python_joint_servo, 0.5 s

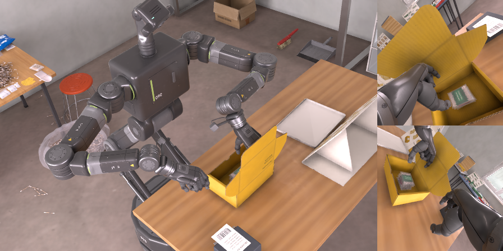R joints 78 72 -76 118 81 -45 7, 469 -228 169, 13 12 -98, 75 64 18, 39, tips 15 9 124, 15 84 125, 6 44 74, -10 40 66, -22 39 59. L joints 86 20 -82 101 51 -91 79, 503 8 156, -7 0 -100, -100 -1 7, 46, tips 15 -5 124, 15 -88 125, 6 -43 74, -10 -40 66, -21 -39 60. Torso joints 265. Base. Camera 1272 -872 1381, -58 47 -66, 70 71 -11
right.servo_j([1.367, 1.253, -1.327, 2.053, 1.407, -0.779, 0.115])
right.gripper.move(0.039)
right.move_thumb(0.015, 0.009, 0.124)
right.move_index(0.015, 0.084, 0.125)
right.move_middle(0.006, 0.044, 0.074)
right.move_ring(-0.010, 0.040, 0.066)
right.move_little(-0.022, 0.039, 0.059)
left.servo_j([1.504, 0.348, -1.430, 1.766, 0.897, -1.583, 1.376])
left.gripper.move(0.046)
left.move_thumb(0.015, -0.005, 0.124)
left.move_index(0.015, -0.088, 0.125)
left.move_middle(0.006, -0.043, 0.074)
left.move_ring(-0.010, -0.040, 0.066)
left.move_little(-0.021, -0.039, 0.060)
torso.move(0.265)
base.move(0.000, 0.000, 0.000)

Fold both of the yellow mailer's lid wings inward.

right.move_thumb(0.015, 0.010, 0.124)
right.move_little(-0.021, 0.039, 0.059)
left.servo_j([1.504, 0.348, -1.430, 1.765, 0.897, -1.583, 1.375])
left.gripper.move(0.049)
left.move_thumb(0.015, -0.001, 0.125)
left.move_index(0.016, -0.093, 0.126)
left.move_middle(0.006, -0.044, 0.084)
left.move_ring(-0.010, -0.040, 0.071)
left.move_little(-0.021, -0.038, 0.061)
